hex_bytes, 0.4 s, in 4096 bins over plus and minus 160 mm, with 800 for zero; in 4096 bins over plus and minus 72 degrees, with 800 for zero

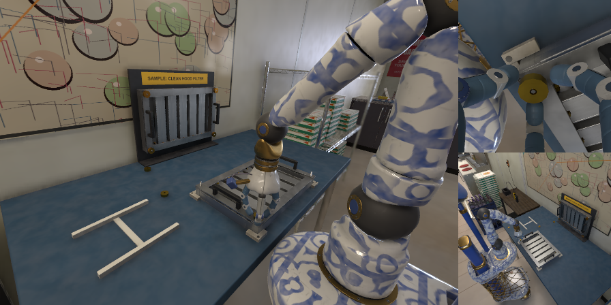R 107 379 465, -1 100 -1, 15 1 99, 33, tips 0 -25 147, 21 12 147, -21 12 147. Base. Camera 1301, 3 39 92, 100 -7 0

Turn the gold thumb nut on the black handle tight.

7FC8077FF7FF7F5298C36800800800800800800800800800800800800
